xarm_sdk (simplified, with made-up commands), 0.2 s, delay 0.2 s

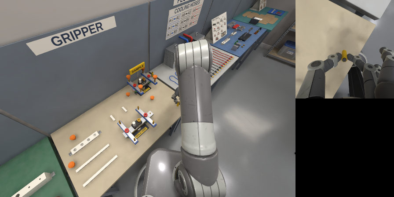R 594 6 930, 0 0 -100, -29 -96 0, 13, tips 0 -20 175, 30 108 169, 0 15 178, -30 108 170. Base. Camera 13 169 1725, 59 10 -80, 17 -99 0
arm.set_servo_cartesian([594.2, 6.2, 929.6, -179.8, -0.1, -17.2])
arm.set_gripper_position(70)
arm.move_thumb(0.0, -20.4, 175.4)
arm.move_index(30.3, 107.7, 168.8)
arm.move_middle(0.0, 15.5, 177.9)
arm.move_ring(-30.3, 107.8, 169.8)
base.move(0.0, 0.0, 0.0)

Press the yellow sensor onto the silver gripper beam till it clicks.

arm.set_servo_cartesian([554.7, 67.2, 998.1, -180.7, 0.0, -17.2])
arm.set_gripper_position(2)
arm.move_thumb(0.0, -12.1, 172.4)
arm.move_index(30.3, 96.9, 175.0)
arm.move_middle(0.0, 1.6, 172.7)
arm.move_ring(-30.3, 97.6, 175.1)
